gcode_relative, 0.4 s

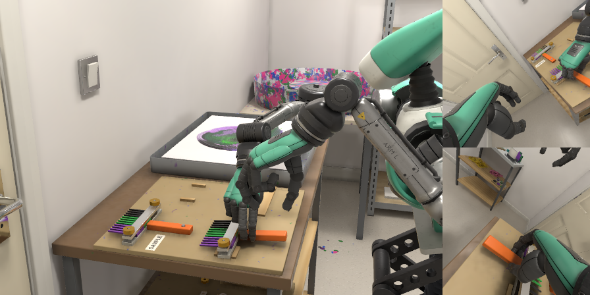R 449 276 36, -1 0 -100, -1 100 1, 18, tips 15 31 124, 23 64 125, 6 64 125, -10 43 56, -22 42 51. L 368 500 219, 0 0 -100, -100 0 0, 36, tips 15 -21 124, 24 -73 125, 6 -73 125, -10 -40 66, -22 -39 59. Base. Camera 243 1273 577, 25 -91 -32, -96 -26 0

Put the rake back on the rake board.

T1 G91 G1 X-3.2 Y0.3 Z-5.1 A0.0 B-4.0 C0.1 S3.2
